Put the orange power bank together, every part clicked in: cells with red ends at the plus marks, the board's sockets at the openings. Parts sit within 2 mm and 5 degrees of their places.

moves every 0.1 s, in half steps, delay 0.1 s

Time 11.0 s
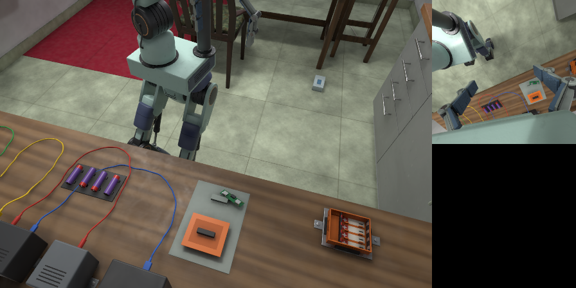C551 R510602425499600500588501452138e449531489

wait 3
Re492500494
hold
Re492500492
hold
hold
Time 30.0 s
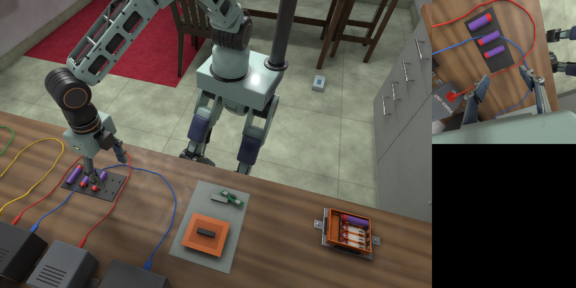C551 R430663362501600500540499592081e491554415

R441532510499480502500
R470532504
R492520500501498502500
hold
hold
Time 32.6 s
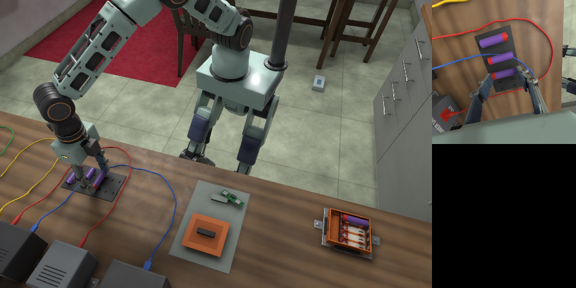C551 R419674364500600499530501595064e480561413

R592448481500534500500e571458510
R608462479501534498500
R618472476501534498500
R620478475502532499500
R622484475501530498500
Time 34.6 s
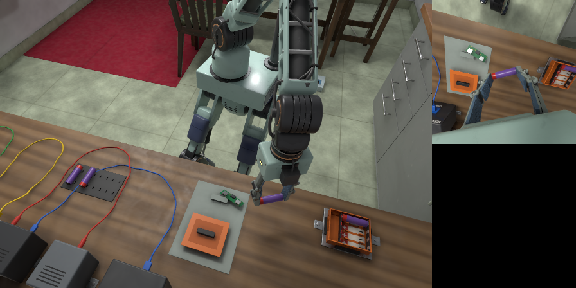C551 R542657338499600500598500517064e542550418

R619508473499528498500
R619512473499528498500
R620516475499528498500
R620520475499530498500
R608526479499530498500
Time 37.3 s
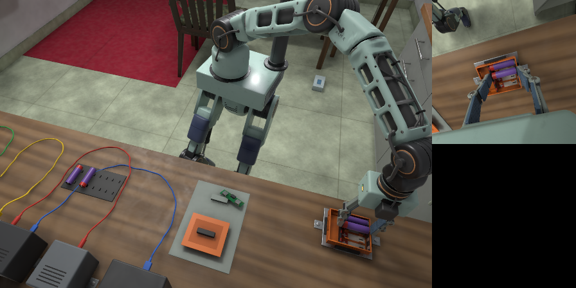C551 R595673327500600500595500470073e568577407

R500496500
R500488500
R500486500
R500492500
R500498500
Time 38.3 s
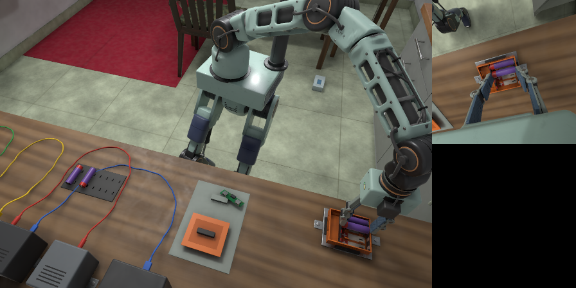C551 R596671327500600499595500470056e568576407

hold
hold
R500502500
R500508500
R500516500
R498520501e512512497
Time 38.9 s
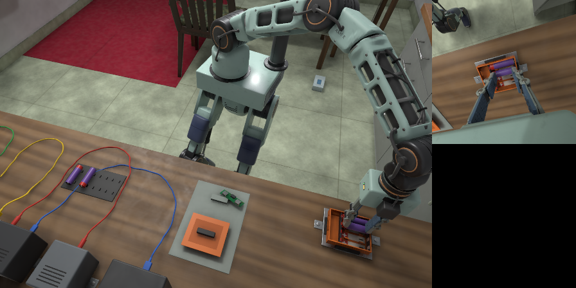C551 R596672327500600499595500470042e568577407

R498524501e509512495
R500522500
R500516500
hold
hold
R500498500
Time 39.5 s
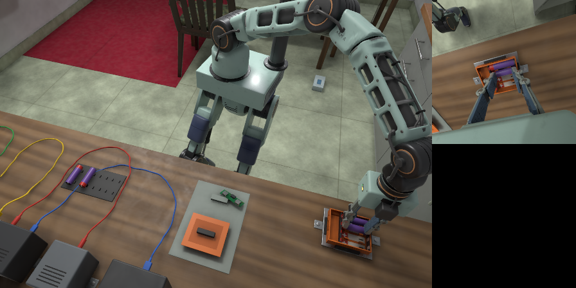C551 R595673327500600499595500470042e569578407

R494478502502498499500
R465456508500484500500
R432446517500468500539
R402456521500462500500
R384470524500464500500
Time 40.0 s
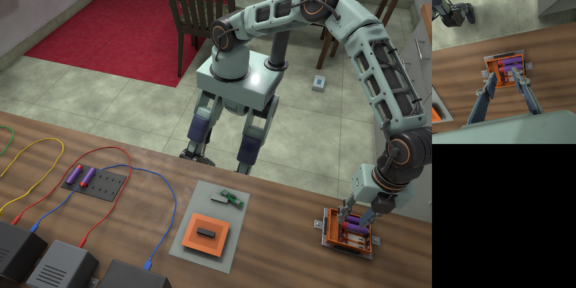C551 R588666329500600500598500482044e565570410

R377478528500468500500e445440526
R375482528501470502500
R373486527501470502500
R374490524501470502500
R373492527501472502500
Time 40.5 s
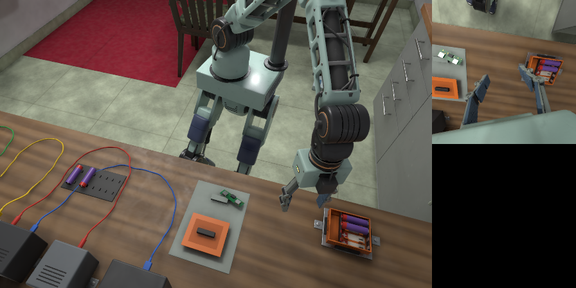C551 R559660335500600499599500510081e548554417

R373492529502472501500
R373494527502472501500
R373496527501472502500e453482509
R373496527501474502500e457486508
R376496526501474502500
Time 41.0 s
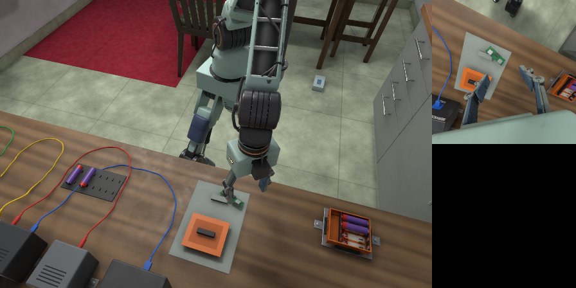C551 R520658343501600500592499539081e532546420

R374500526501474502500
R374500526501474502500
R373502527501472502500
R374502526501472502500
R374504526499474502500
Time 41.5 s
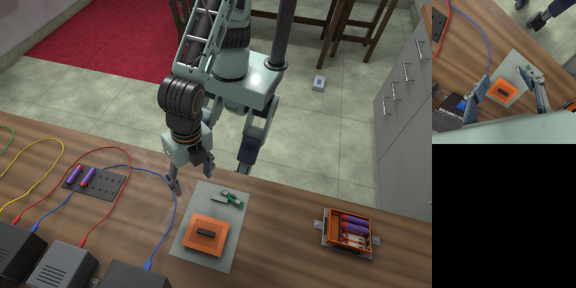C551 R486658350501600500580499560081e518545420

R373504527499474502500e451512489
R373506527501472502500
R374508526501472502500
R374510526501472502500
R373512527501472502500
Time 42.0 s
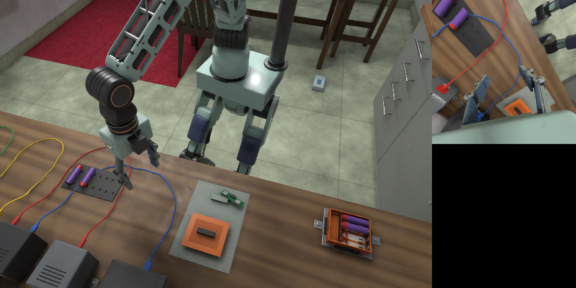C551 R452659358500600500562500579081e503548417

R373516527499470502500
R378518525499470502500e430538488
R388524524498470501500e432542487
R403530518501472502500e436542493
R437534513501482502500e455532496
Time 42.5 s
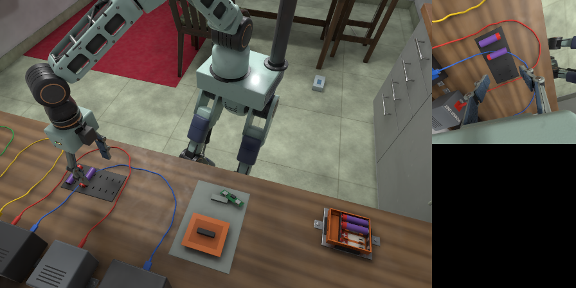C551 R419664365501600500537500593081e483558414

R469534507499490502500
R490520501
hold
hold
hold
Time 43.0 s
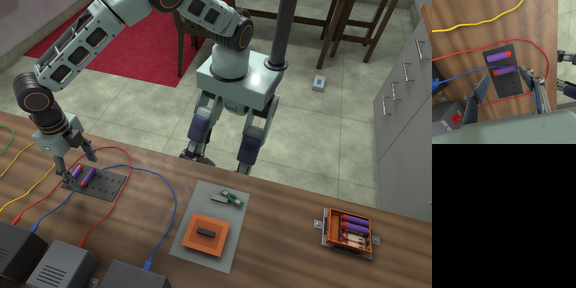C551 R409670367500600500528500596081e475564413

R500514500
R500526500500502500500
R500528500
R502522499
R502516499
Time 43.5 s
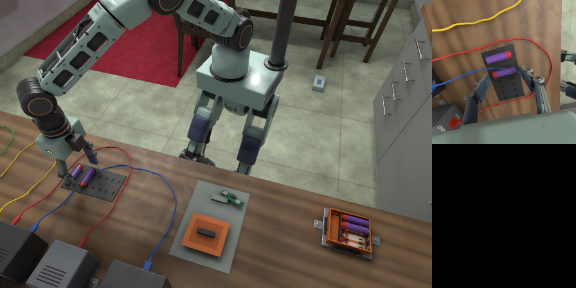C551 R409674367500600500529500596081e475565412

hold
R500502500
R500500500500500500474
hold
hold
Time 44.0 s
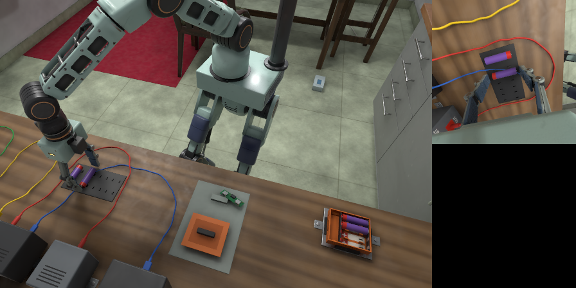C551 R410677367500600500529500596080e474566412

hold
hold
hold
hold
hold
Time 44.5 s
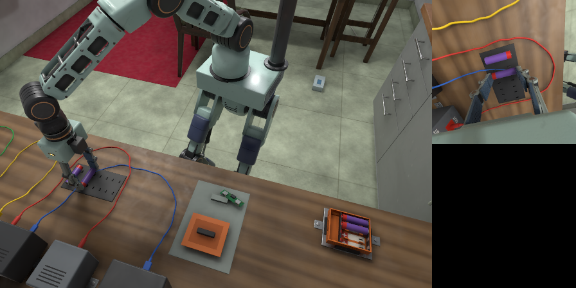C551 R410677367500600500529500596064e474566412

R500486500
R506468500500502500500
R531452493500516500500
R562444485500530500500
R593450477502534499500
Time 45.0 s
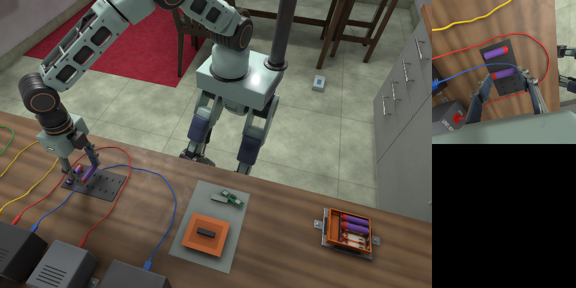C551 R412671366500600500534500594064e477562413

R615462473502534499500e582458502
R623474471501534498500e582464504
R626478469499532498500e577468508
R626482469499530498500
R626486469501530498500
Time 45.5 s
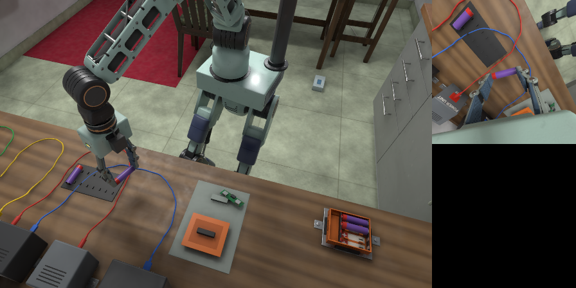C551 R446660358499600499564501577064e498551415

R624490468501528498500
R624492468501528498500
R626492469499528498500
R626494469499528498500e560492506
R624494470499526498500
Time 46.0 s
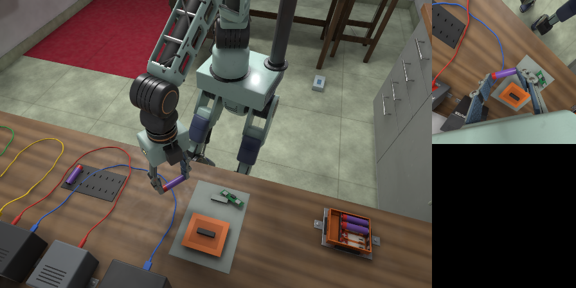C551 R477658350500600500581500559064e515546419

R628498469501526498500
R626498469500528500500
R626498468500528500500
R626500469499526498500e556514493
R624502470499526498500
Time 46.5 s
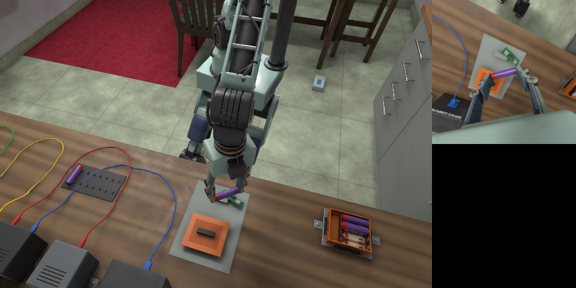C551 R514657341499600500594501534064e530547418

R628504469499528498500
R626504468499528498500
R624506468499526498500
R624506470499526498500
R626510469499528498500e561544481
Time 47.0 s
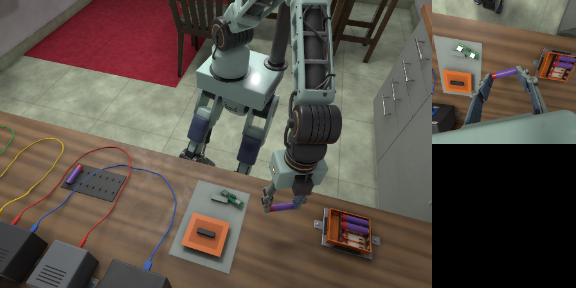C551 R549658332499600500600501510064e545554415

R624512470499528498500e563552479
R624516470499530498500
R622518469499530498500
R612524471499530498500
R595532476498528499500
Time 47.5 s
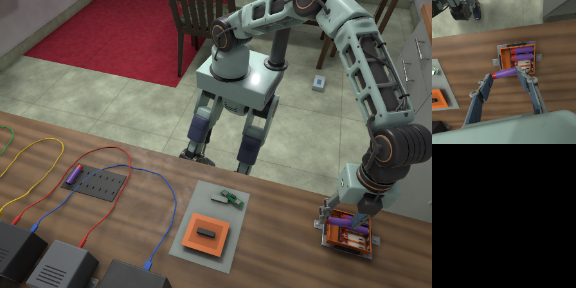C551 R582662324499600501598501482064e561569408

R562536485498520499500
R531534492499510498500
R509520495
R499506498
hold
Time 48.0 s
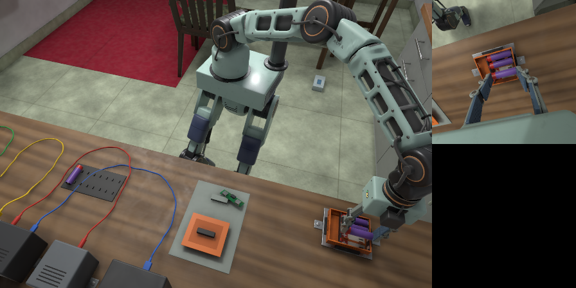C551 R594670321500600500595500470064e567581403

hold
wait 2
R498504501
R498510501
R500512500
R500514500
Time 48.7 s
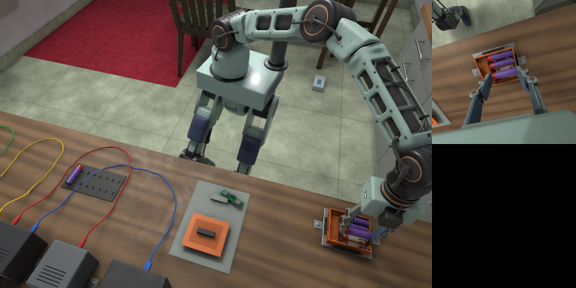C551 R594671321500600500595500470064e567581403

R500512500
R500510500
hold
hold
hold
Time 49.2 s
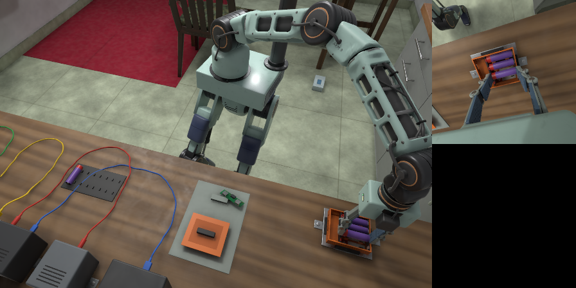C551 R594674321500600500595500470064e567582403

R500500500500500500510
R500500500500500500508
hold
hold
R500498500
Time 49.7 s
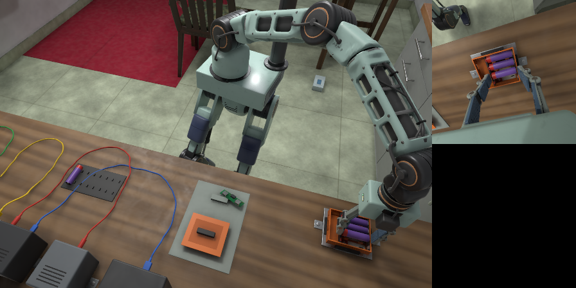C551 R594674321500600500595500470072e567582403

R500492500
R500486500
R500488500
hold
hold
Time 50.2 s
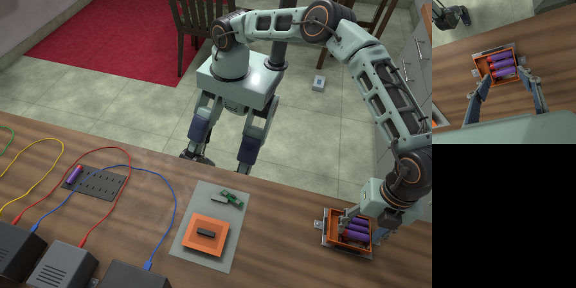C551 R594671321500600500595500470072e567581403

R500500500500500500470
hold
hold
hold
hold
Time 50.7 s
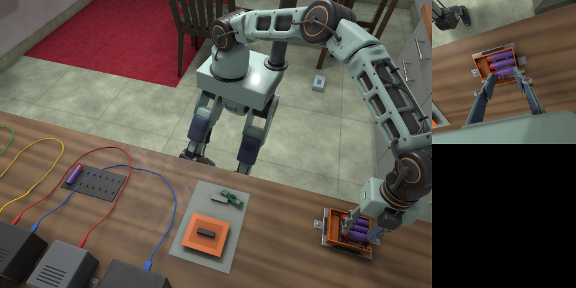C551 R594671321500600500595500470043e567581403

hold
R500502500
R500508500
R500516500
R500520500
R500524500
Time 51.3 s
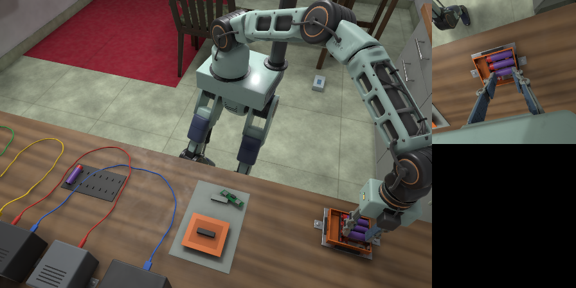C551 R594673321500600500595500470042e567582403

R500520500
hold
hold
R500498500
R494478502500502500500
R465458508500516500500
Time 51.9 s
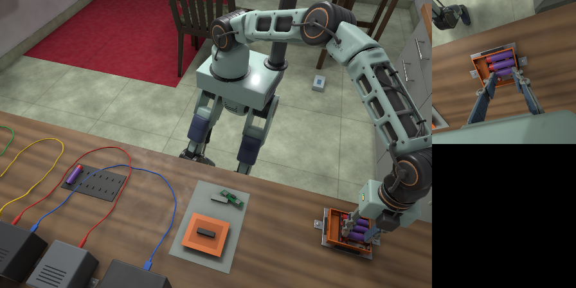C551 R594673321500600500595500470042e567582403

R432448519499530498539e485440529
R404458522499534498500
R389470526500532500500
R379478529501530502500
R376482530501530502500
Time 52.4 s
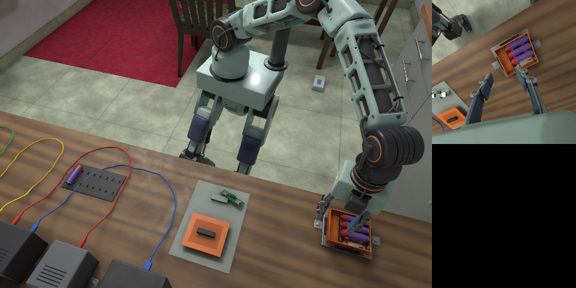C551 R578664325501600499587499451062e562567410

R376486530502528501500
R376490530502528501500e463464516
R377492529500526500500e466470513
R378492531500526500500
R377494529501524502500
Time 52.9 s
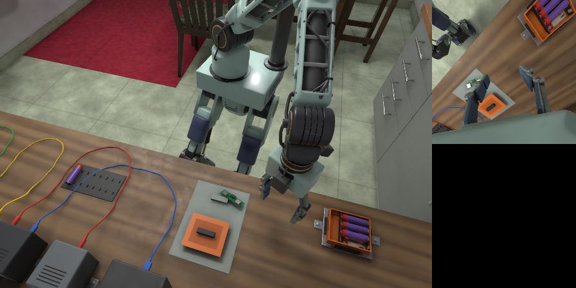C551 R541659334501600499569499427081e550555416

R377496528502524501500
R377496528502526501500
R376496530501526502500
R377498529501524502500e463496494
R376500530500524500500e463502487
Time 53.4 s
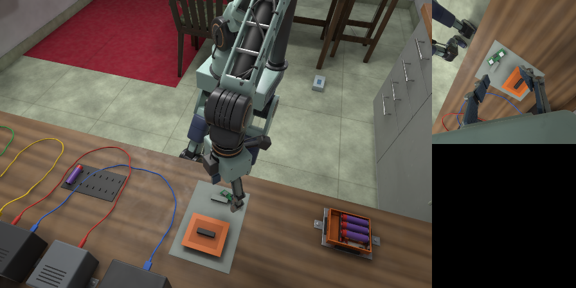C551 R507658342500600500550500413081e538550416

R377502529500524500500
R377500529501524502500
R376500530501524502500
R377502529501524502500
R377504529501524502500
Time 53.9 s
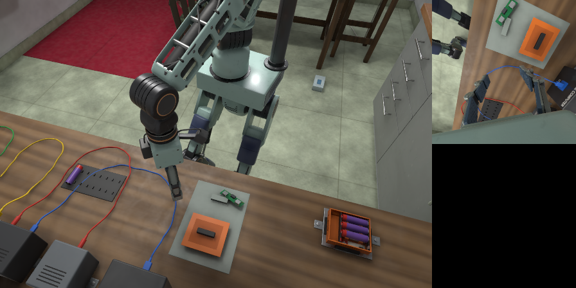C551 R474658351500600500529500404081e526551412

R379506529500526500500e446524469
R377506530500526500500
R376508530501524502500
R377510529499524502500
R377512530499526502500
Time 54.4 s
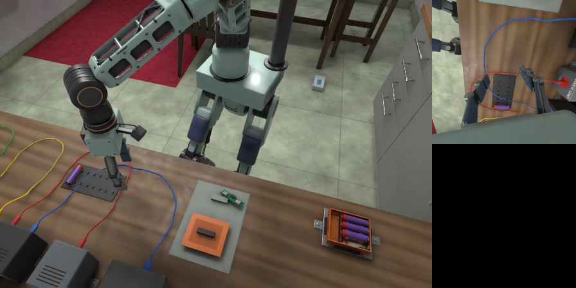C551 R440659359501600500505500400081e509558404

R377514528501528502500
R381518528500528500500e417556483
R391524526498528501500
R405530524499526502500
R440532514499518502500
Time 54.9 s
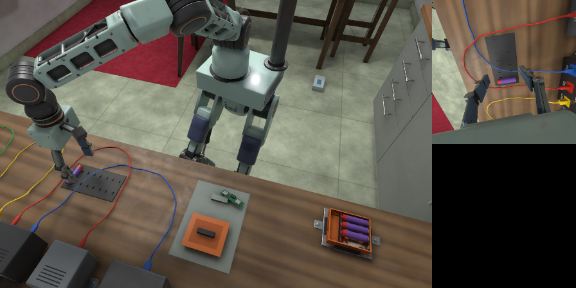C551 R408664367501600500479500402081e486572400

R469534507
R490520501499502502500
hold
hold
hold
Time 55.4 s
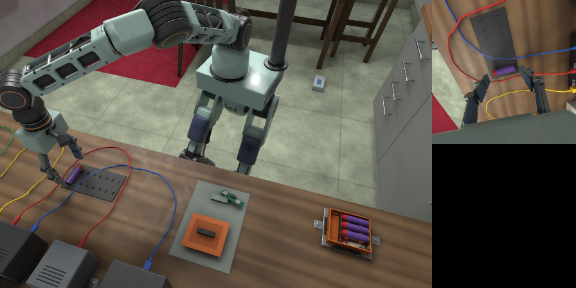C551 R399671369500600500471500404081e479578399

hold
R500512500502500499500
R500526500502498499500
R500530500
R500522500
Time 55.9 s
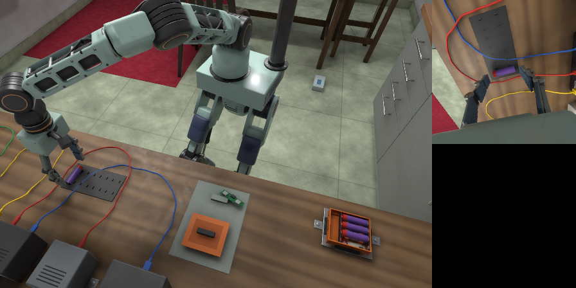C551 R399673369500600500472500404081e478579399

R500512500
R500506500
hold
hold
R500500500500500500474
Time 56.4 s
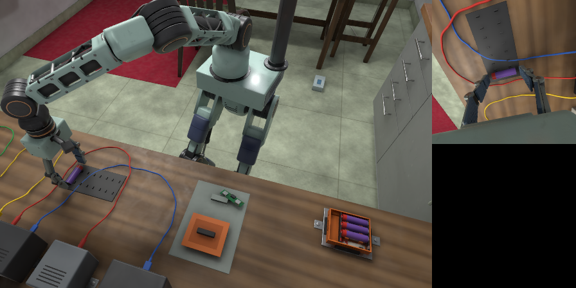C551 R399676370500600500472500404081e478580398

hold
hold
hold
hold
hold
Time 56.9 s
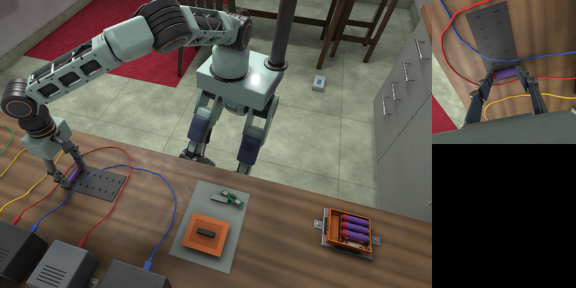C551 R399676369500600500472500404064e478580398

hold
hold
R500486500
R506470498500498500500
R531452492500486500500
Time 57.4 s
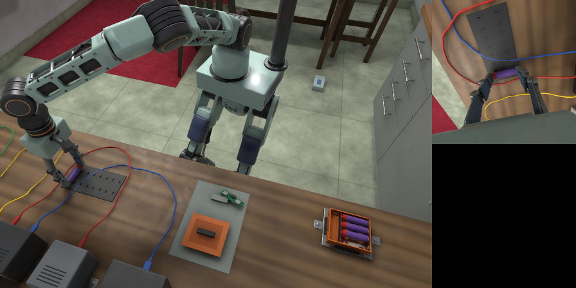C551 R399675369500600500472500404064e478580399

R564446483500472500500
R593452475500468500500e577446502
R612462469502466499500
R622472467502468499500
R622480469502472499500
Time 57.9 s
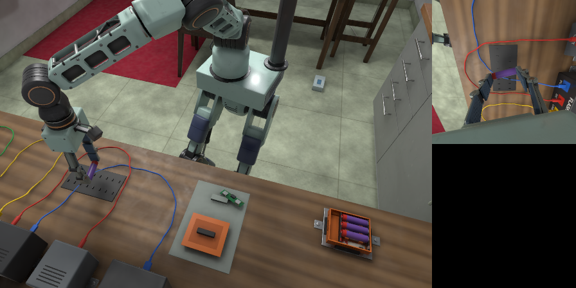C551 R417663364499600500495500400064e494567400

R624484468501472498500
R622486467501474498500
R623488466499474498500e570472522
R622490467500474500500
R623492466502474499500
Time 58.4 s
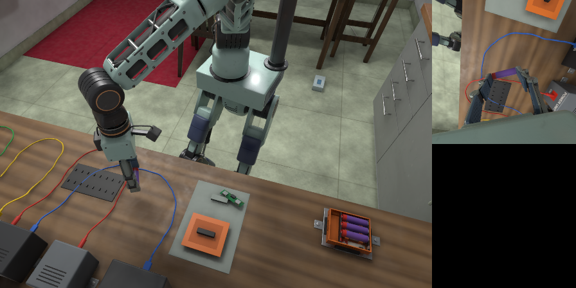C551 R454659354499600500524500403064e515555406

R622494467501476498500
R622494467499476498500
R624496468499474498500e551492519
R626496468499476498500
R622498467499476498500
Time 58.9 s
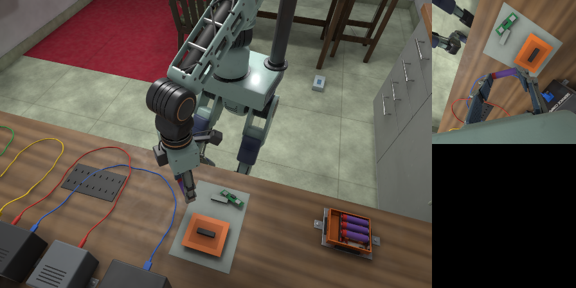C551 R488657345499600500546500411064e530551413

R622498467499476498500
R623500466500476500500
R625502466500474500500e545514498
R623502466499474498500e546518494
R623504466499476498500
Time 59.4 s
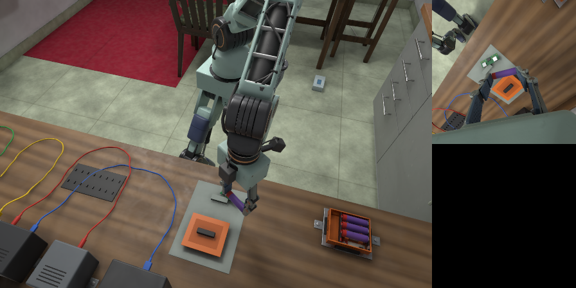C551 R521657336499600500565501424064e542553415

R622504467499476498500
R623506466499474498500
R625508466499474498500
R622510467500474500500
R622512467500474500500
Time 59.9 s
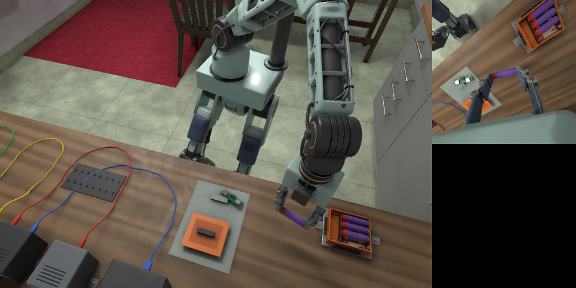C551 R555659327500600501581501442064e553560411

R623514466498474499500e541558474
R618518468498474499500e538564473
R610524472499472498500e530572467
R593532475499474498500
R559534482499482496500
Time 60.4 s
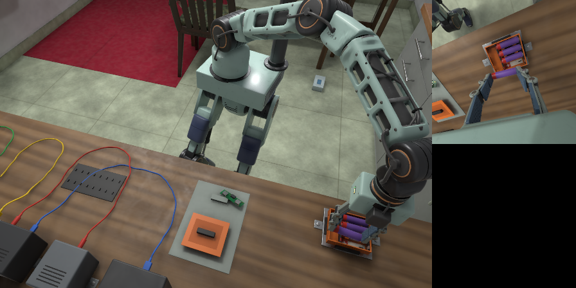C551 R586664318499600501593501464064e563578403

R528532490
R509520495499498498500
hold
hold
hold
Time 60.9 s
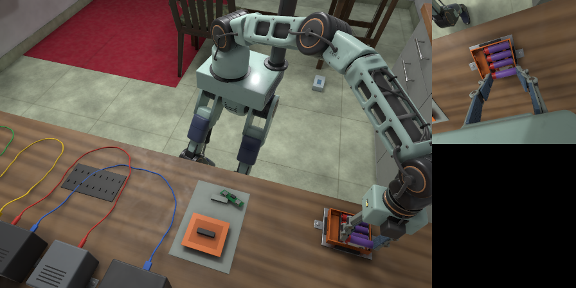C551 R592670316500600500595500470064e565587399

hold
R498504501
R498510501
R500514500
R500514500
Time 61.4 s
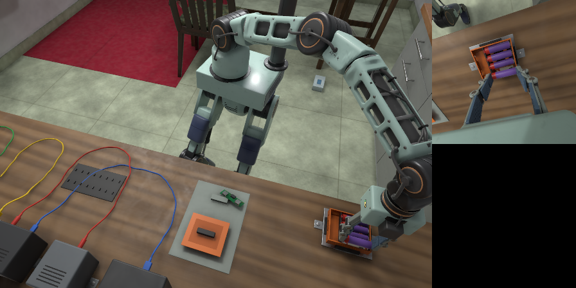C551 R592671316500600500595500470064e565586399

R500512500
R500508500
R500504500
hold
hold
R500500500500500500510
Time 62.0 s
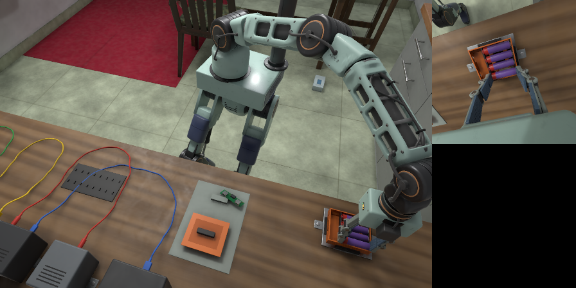C551 R592673316500600500595500470064e565587399

R500500500500500500508
hold
hold
R501496502
R501488504
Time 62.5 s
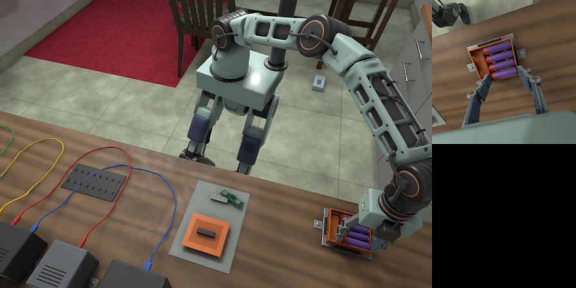C551 R592673316500600500595500470072e565587399

R501486504498498501500
R501492502
R501496502500500500500
hold
R500500500500500500470
